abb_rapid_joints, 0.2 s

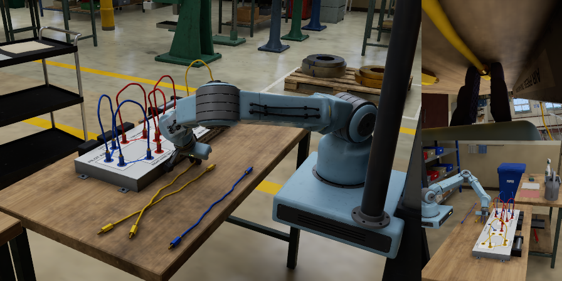R joints -60 75 -63 108 -120 -48 -100, 528 56 15, 2 -54 -84, 100 5 0, 14. Torso joints 570. Base. Camera -180 1164 685, 46 -79 -42, -86 -50 1
MoveAbsJ [-59.8,74.8,-63.4,108.2,-119.9,-48.3,-100.2], vmax, fine, tool0;
g_MoveTo 14.1;
Set_torso [569.7];
Set_base [0.0,0.0,0.0];

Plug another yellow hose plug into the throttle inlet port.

MoveAbsJ [-58.8,71.4,-64.9,109.1,-119.1,-51.5,-99.8], vmax, fine, tool0;
g_MoveTo 0.0;
Set_base [-0.1,0.1,0.0];
